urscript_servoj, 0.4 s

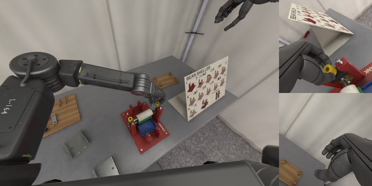R joints 111 71 -70 92 95 -75 4, 531 -361 1226, 28 10 -96, 90 33 29, 35, tips 12 15 104, 18 63 105, 3 63 105, -11 64 102, -23 65 92. L joints 97 13 -104 111 66 -46 45, 401 -130 915, 0 -1 -100, -42 91 -1, 15, tips 13 -23 105, 20 -51 105, 6 -51 105, -9 -36 47, -18 -35 43. Torso joints 669. Base. Camera 130 -9 1335, 64 -6 -77, -9 -100 0
servoj([1.9287, 1.2449, -1.2217, 1.6119, 1.6625, -1.3062, 0.0766]) # right
rq_move(144) # right
set_thumb([0.012, 0.015, 0.104]) # right
set_index([0.018, 0.063, 0.105]) # right
set_middle([0.003, 0.063, 0.105]) # right
set_ring([-0.011, 0.064, 0.102]) # right
set_little([-0.023, 0.065, 0.092]) # right
servoj([1.6924, 0.2273, -1.8107, 1.9370, 1.1475, -0.8010, 0.7909]) # left
rq_move(208) # left
set_thumb([0.013, -0.023, 0.105]) # left
set_index([0.020, -0.051, 0.105]) # left
set_middle([0.006, -0.051, 0.105]) # left
set_ring([-0.009, -0.036, 0.047]) # left
set_little([-0.018, -0.035, 0.043]) # left
set_torso([0.669])
set_base([0.000, 0.000, 0.0000])

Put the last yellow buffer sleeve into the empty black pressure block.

servoj([1.6622, 0.2239, -1.8262, 1.9312, 1.1038, -0.7930, 0.8032]) # left
rq_move(253) # left
set_thumb([0.012, -0.035, 0.102]) # left
set_index([0.020, -0.048, 0.105]) # left
set_middle([0.005, -0.043, 0.102]) # left
